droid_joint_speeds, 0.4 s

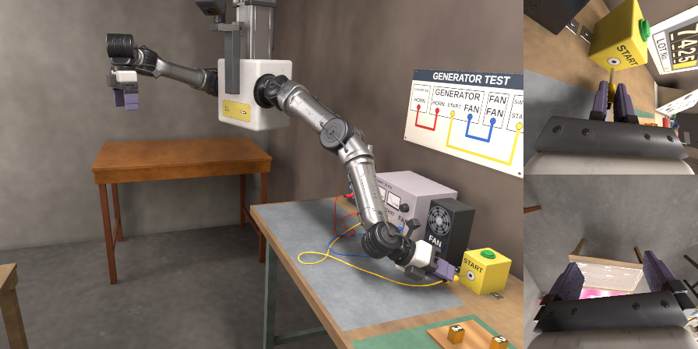R joints 105 -3 -89 61 -77 97 -115, 564 93 379, 0 0 -100, 0 100 0, 94. L joints 38 76 -100 35 62 -62 -6, 111 945 46, -63 66 -41, 25 67 70, 13. Torso joints 369. Base. Camera 922 1264 527, -58 -75 -31, -79 61 2

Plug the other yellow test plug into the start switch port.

[0.00, 0.00, 0.00, 0.00, 0.00, 0.00, 0.00, 0.00, -0.05, 0.00, 0.00, -0.04, 0.04, 0.05, -0.02, 1.00, 0.000, 0.000, 0.000, 0.000]
